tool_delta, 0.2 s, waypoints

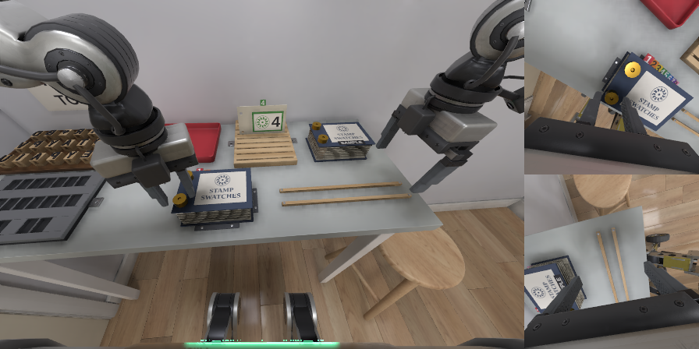R 270 242 245, 0 100 0, 8 0 -100, 110. L -154 260 182, 0 100 0, 91 0 41, 36. Base. Head 0 49. Camera 342, 0 75 66, 100 0 0

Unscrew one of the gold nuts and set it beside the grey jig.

R500500500 L500500511500500500500 B500500500 E499500
